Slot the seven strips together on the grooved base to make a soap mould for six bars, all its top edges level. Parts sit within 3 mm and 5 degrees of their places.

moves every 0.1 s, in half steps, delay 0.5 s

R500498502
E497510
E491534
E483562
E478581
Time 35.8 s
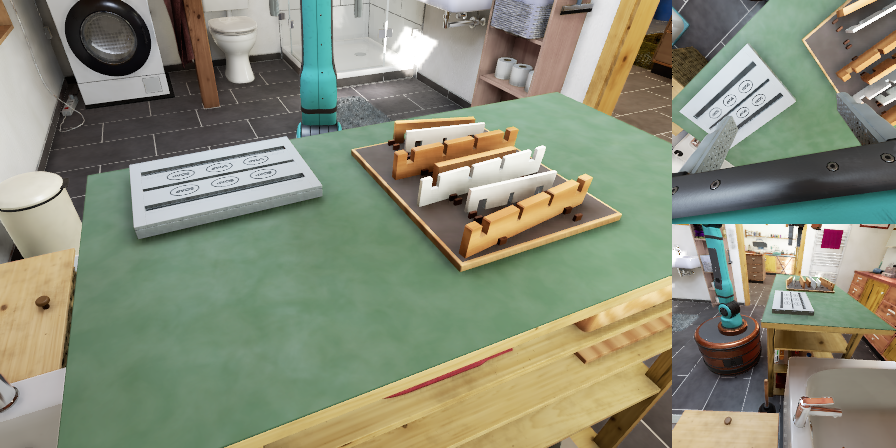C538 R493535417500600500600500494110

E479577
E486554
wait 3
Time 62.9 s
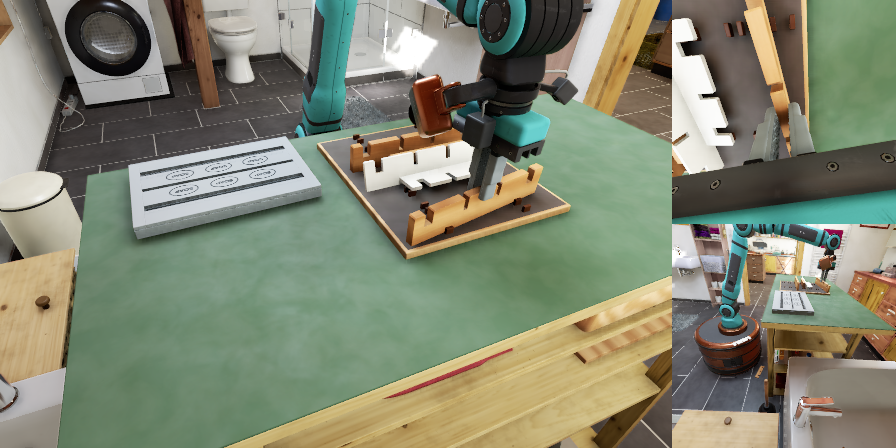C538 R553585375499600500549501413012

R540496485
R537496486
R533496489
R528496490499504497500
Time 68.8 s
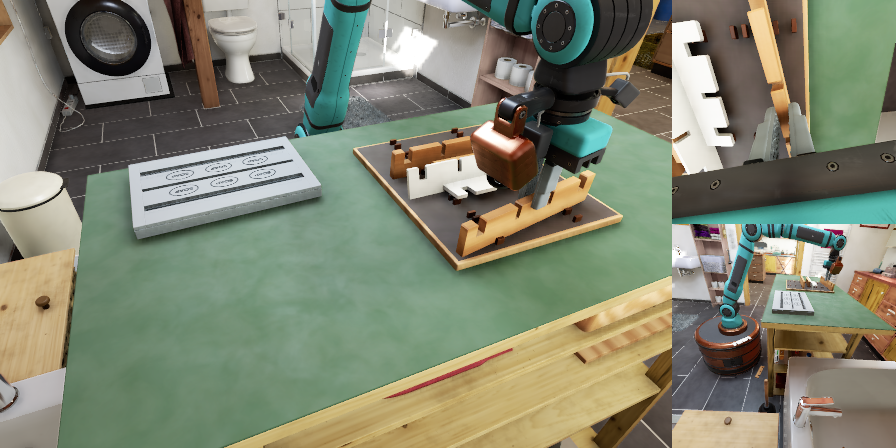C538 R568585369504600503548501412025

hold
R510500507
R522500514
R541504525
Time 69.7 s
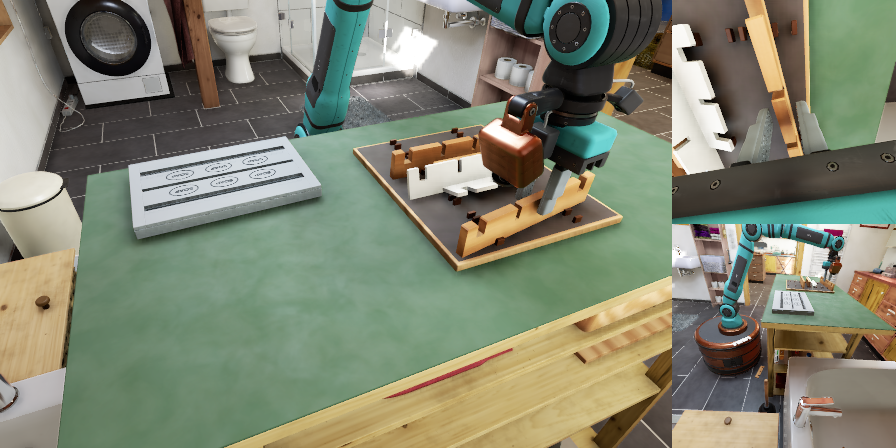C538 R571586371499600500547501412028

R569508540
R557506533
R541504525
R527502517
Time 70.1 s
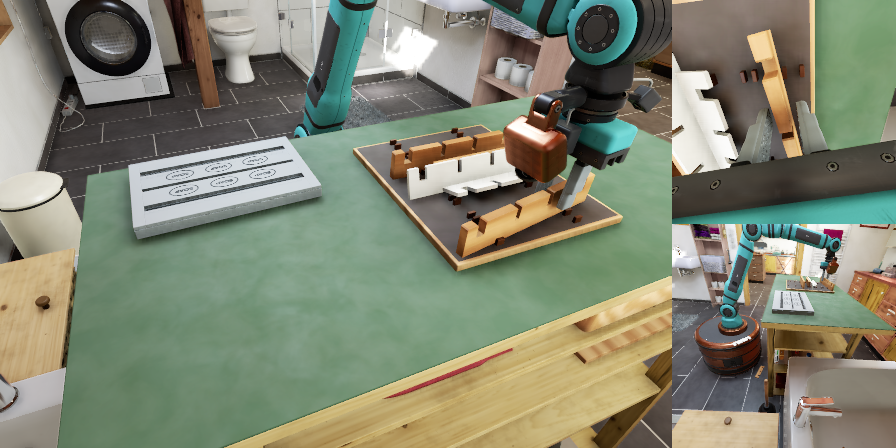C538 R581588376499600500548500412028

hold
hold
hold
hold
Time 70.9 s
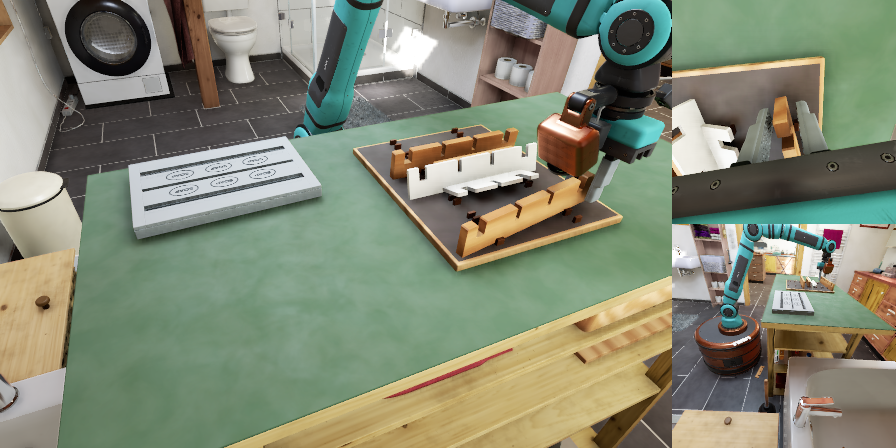C538 R593590383500600500548500412028

hold
hold
hold
hold
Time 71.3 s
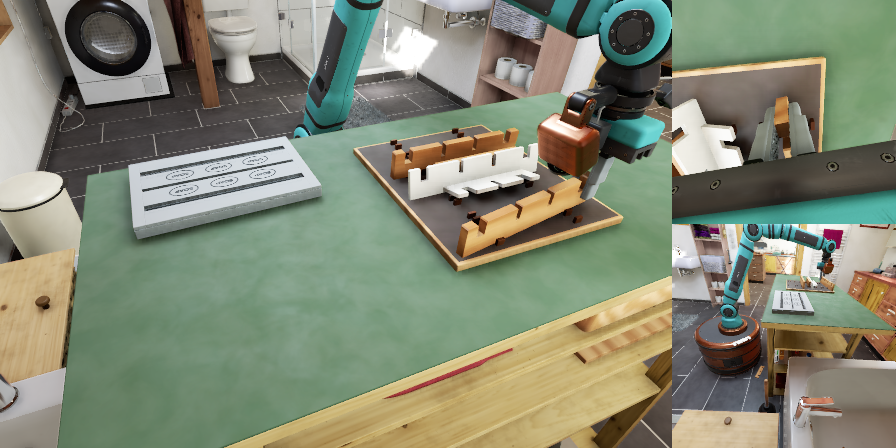C538 R593590383500600500548500412012

R499494502
R499492502501500498500
R499490502
R498488504502500496500
R498488504
R496486503500500496500
R497486501503500495500
R497486501
R497488501502500497500
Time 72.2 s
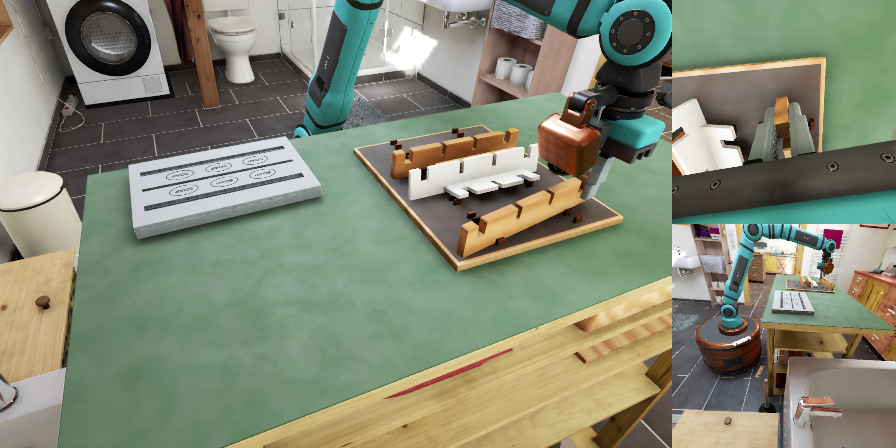C538 R593590383500600501548500412012

hold
hold
hold
hold
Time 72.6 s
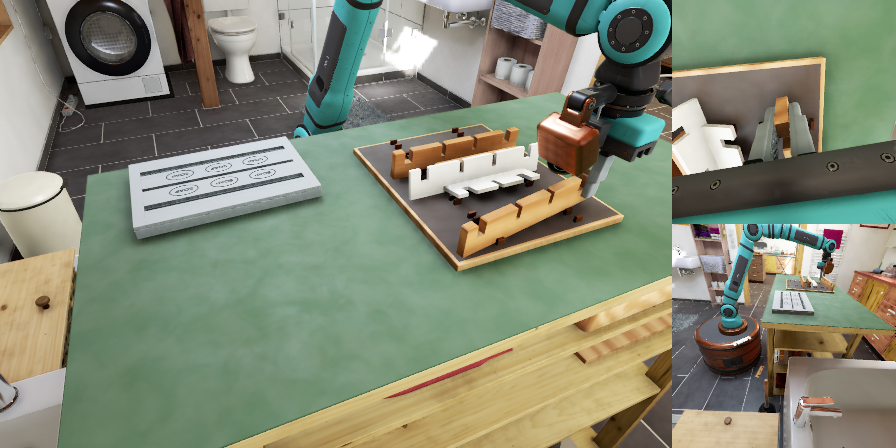C538 R593589383502600501548500412012

R498492504496500495500
R498492504490500492500
R497492505487500491500
R497492505489500491500
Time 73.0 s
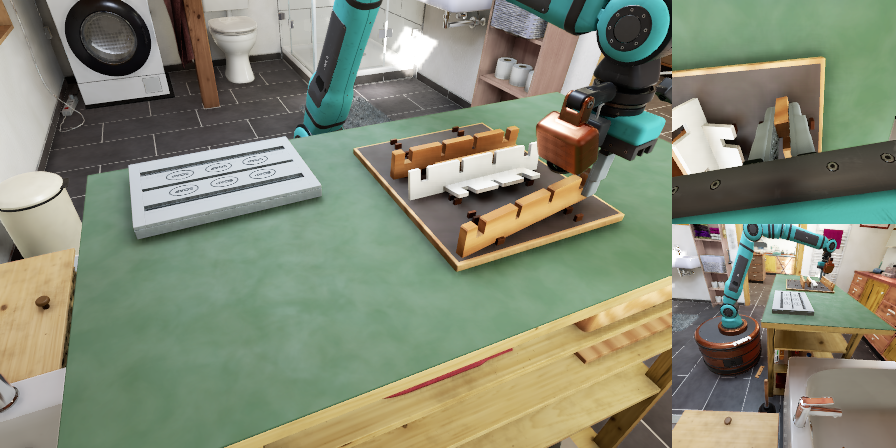C538 R593588383502600501548500412012

R498492504497500496500
R497492501508500502500
R498492499517500507500
R499494497521500512500
R500494500519498511500
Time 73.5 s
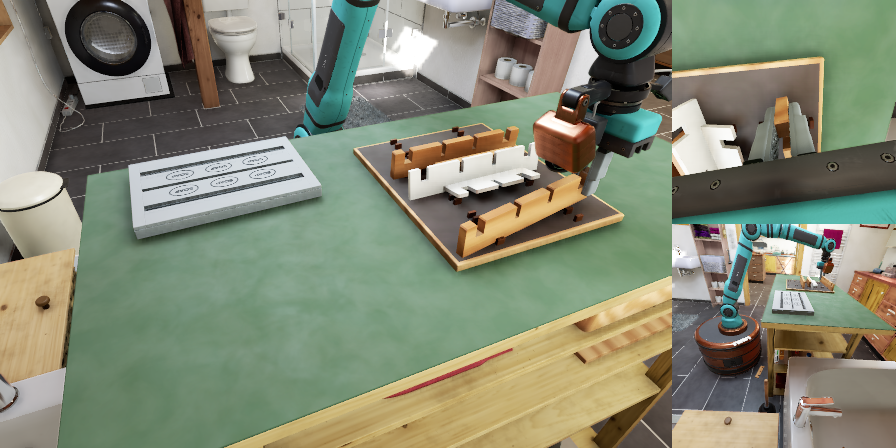C538 R593588383505600497548495413012

R500492500514498508500
R498492504504498500500
R497492505494498494500
R497494505482498490500
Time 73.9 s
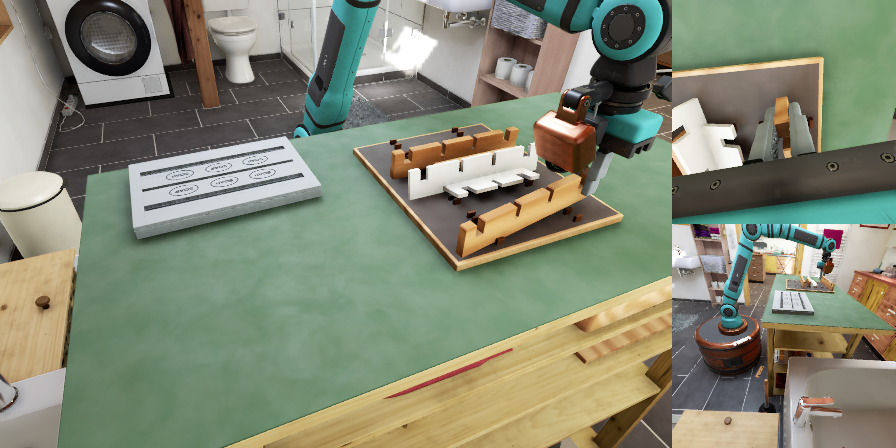C538 R593588383503600503548501412012

R496494507477498488500
R497494505481500489500
R497496505485500494500
R498496503497500501500
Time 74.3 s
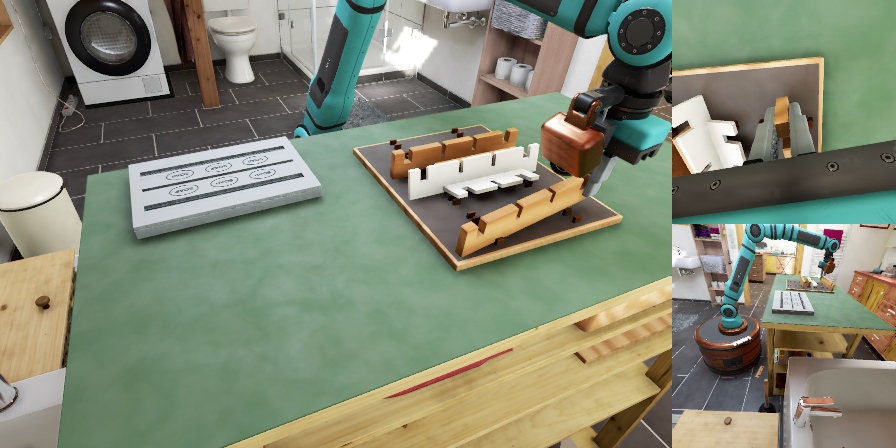C538 R593588382501600506548505412012

R499496502509500505500
R498496499518498510500
R499496497523498513500
R498496499521498511500
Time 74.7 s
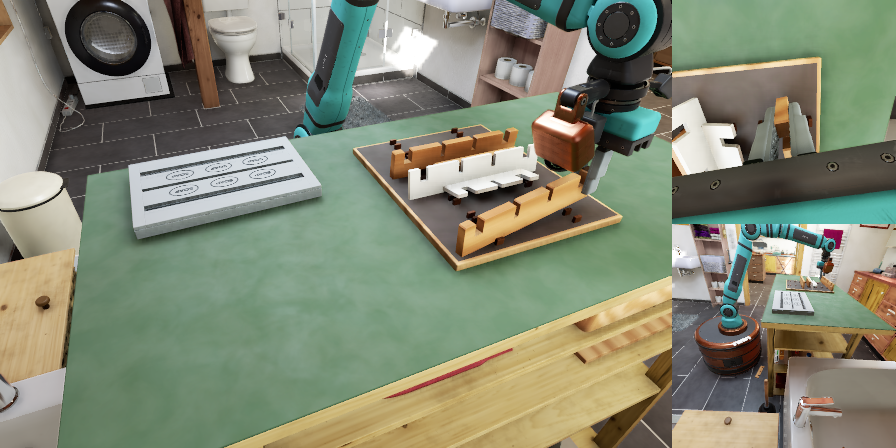C538 R593588383506600497548494413012

hold
R498496504505496503500
R497496505495496497500
R497498505491498495500
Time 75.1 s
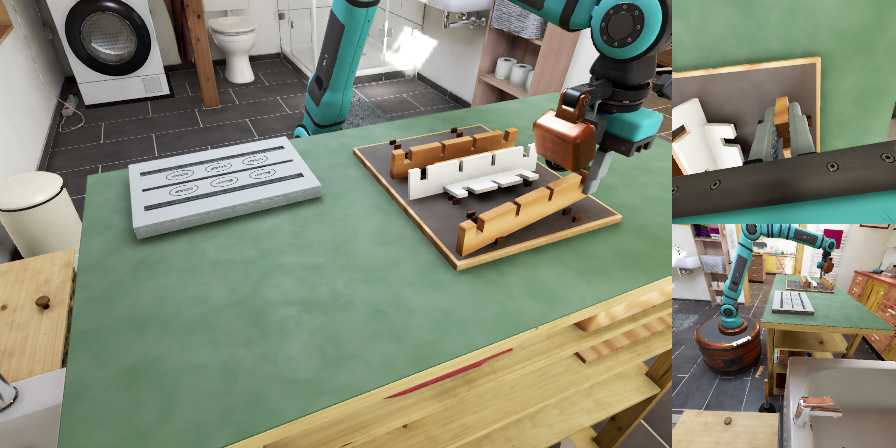C538 R593588383503600502548501412012

R495498504489498494500
hold
R496498503495500497500
hold
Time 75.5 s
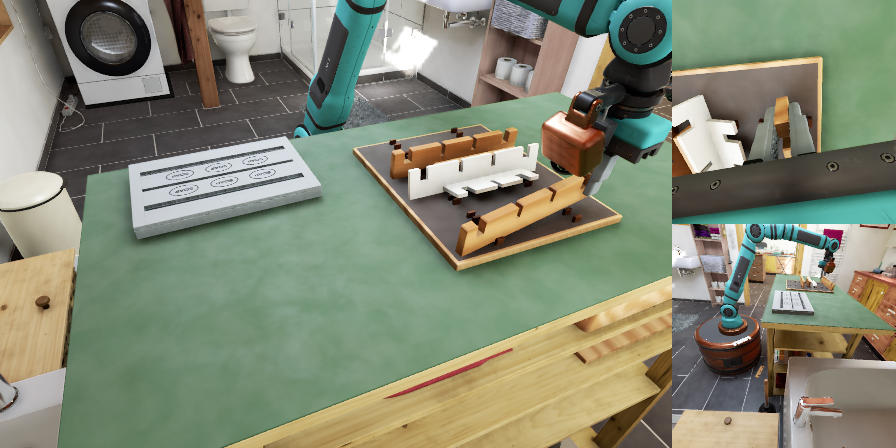C538 R593588382501600507548506412012

hold
hold
hold
R499496502
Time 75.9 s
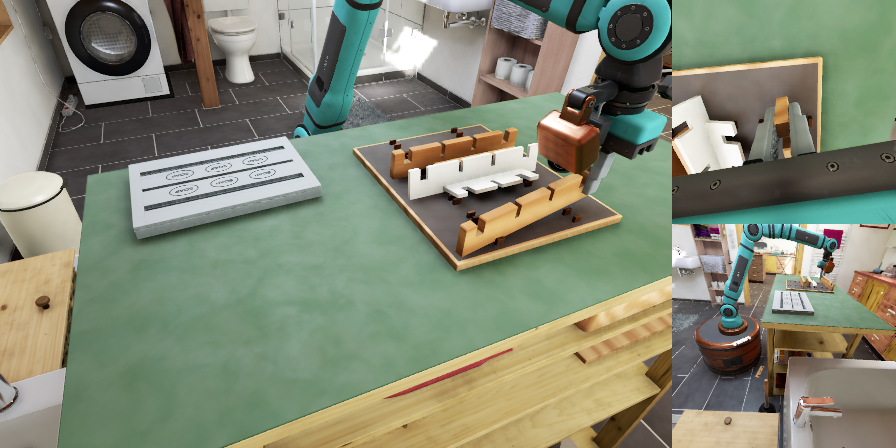C538 R593588383503600503548501413012

R500494500500502500500
R501492498
R500490496499504502500
R500488496
R500486496499502502500
R499498502500500500500
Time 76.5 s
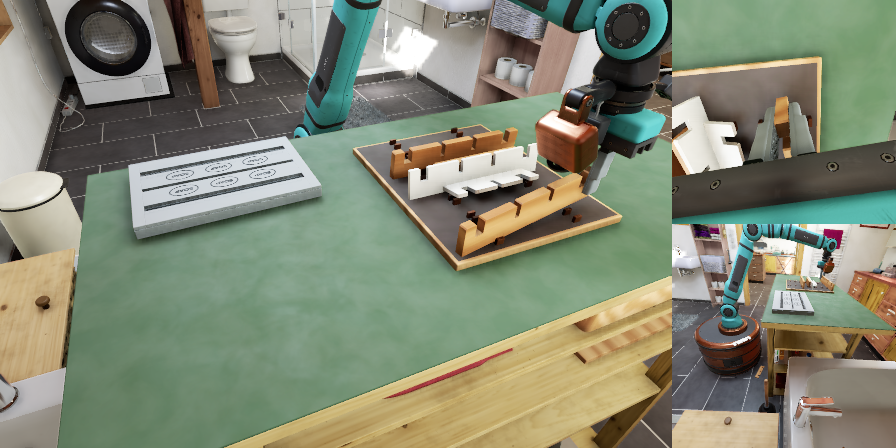C538 R593588383504600502548500412012

R498500504
hold
hold
hold
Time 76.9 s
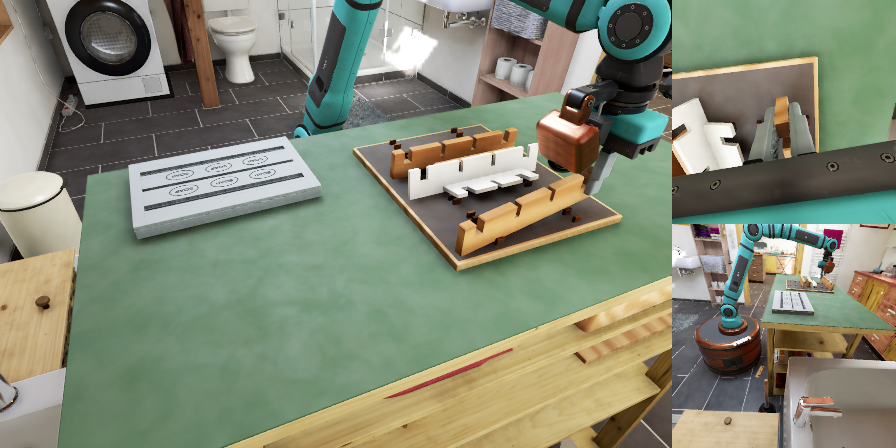C538 R593587382504600502546500411012

hold
R500498500500502500500
R500494500
R501492498
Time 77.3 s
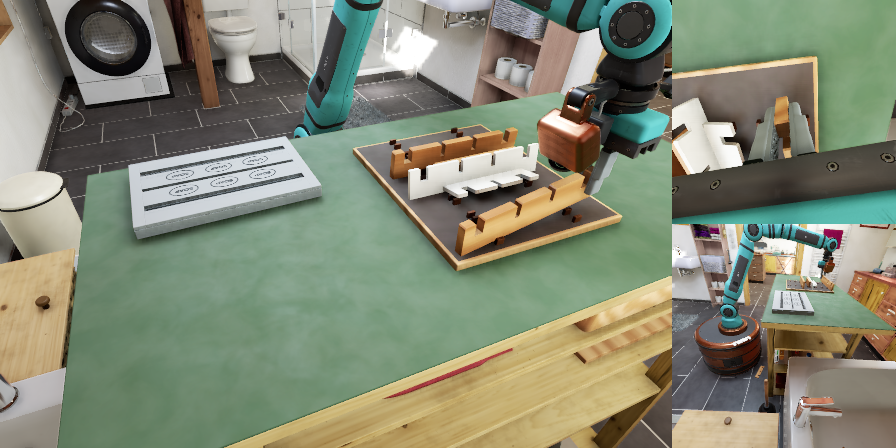C538 R593587382503600502546500411012

R501486498500502500500
R501484498
R500482500498502504500
R498482499
R497482501
R497482501
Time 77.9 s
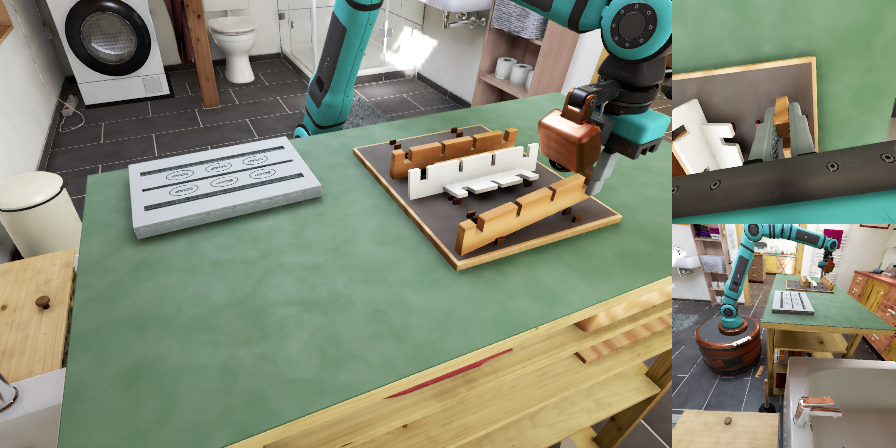C538 R593587381504600502545500411012

R497482501497500501500
R497480501496500503500
R497480501
R496482503
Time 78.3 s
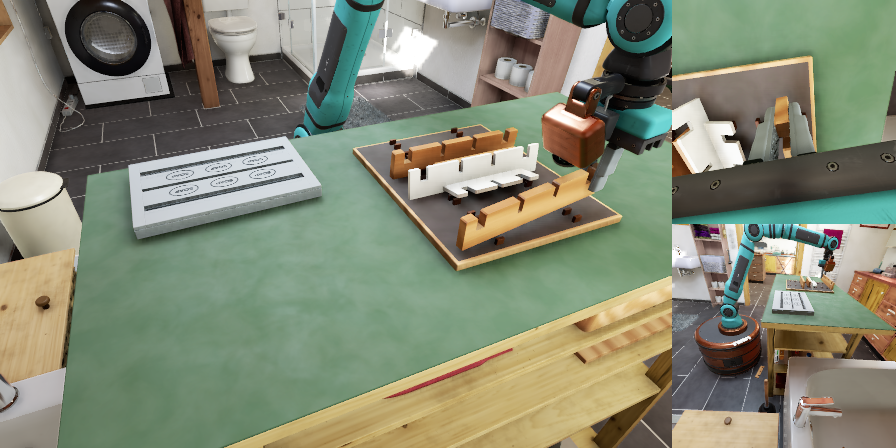C538 R594585381502600502545500410012

R497486501499500502500
hold
hold
hold
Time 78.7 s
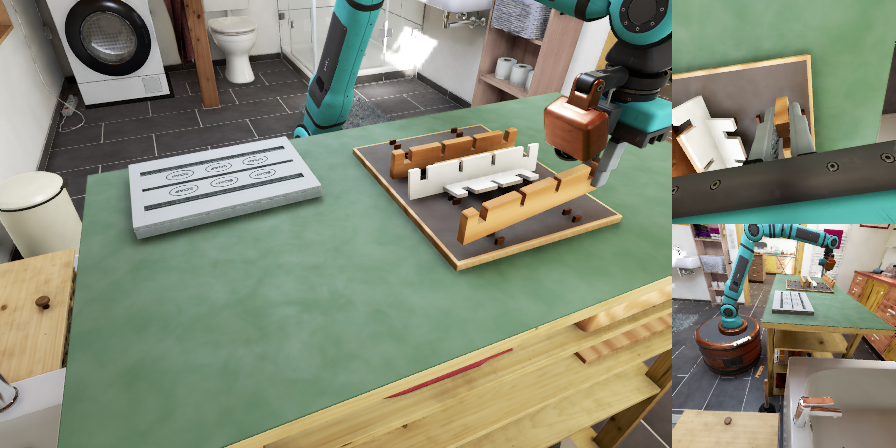C538 R594583381502600501544500410012

hold
R498484504
R498470504
R498446504
